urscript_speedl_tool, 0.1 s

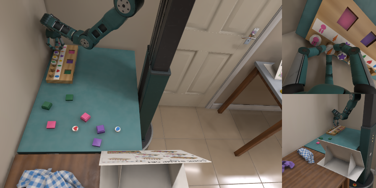R -441 850 1037, 0 100 0, 18 0 -98, 22, tips 0 -18 151, 19 11 151, -16 9 151. Base. Camera 919, 13 77 63, 99 -16 0

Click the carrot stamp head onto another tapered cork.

speedl(in_tool([0.000, 0.002, 0.030, 0.00, 0.00, 0.00]), a=5)
rq_move(243)
set_thumb([0.000, 0.000, 0.000])
set_index([0.000, 0.000, 0.000])
set_middle([0.000, 0.000, 0.000])
set_base([0.000, 0.000, 0.00])
